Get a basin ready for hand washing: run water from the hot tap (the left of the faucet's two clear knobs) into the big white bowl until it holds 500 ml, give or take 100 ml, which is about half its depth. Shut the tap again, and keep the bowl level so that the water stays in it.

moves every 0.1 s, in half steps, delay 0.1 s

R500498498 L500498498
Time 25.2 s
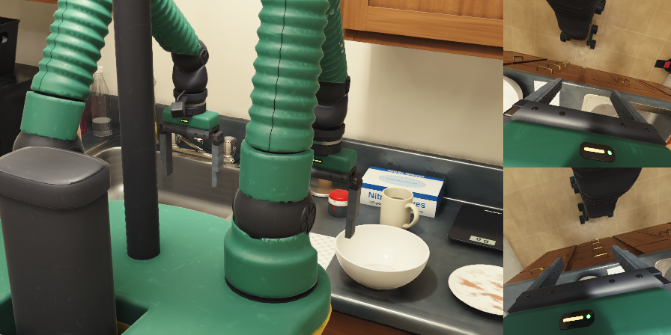C523 R535649527500600500411500545110e517528472 L473654587500600500411500545110e442536535

B500501498
B499505493
L498496498 B497509487
R494496499 B495514480
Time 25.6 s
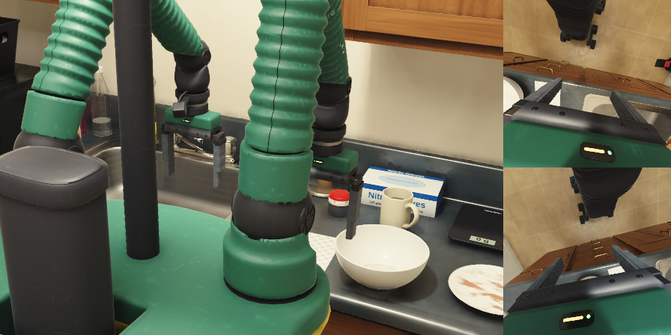C523 R535650526500600500412500547110e516528472 L474654587500600500412500547110e442536535

B494518473
B494523467
B493527461
B491531455
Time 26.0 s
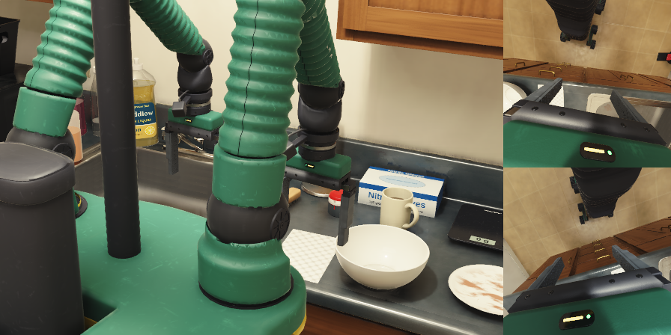C523 R531649521500600500416500554110e508528469 L475654587500600500416500554110e439536538

B490534450
B490538445
B490541440
B489544435
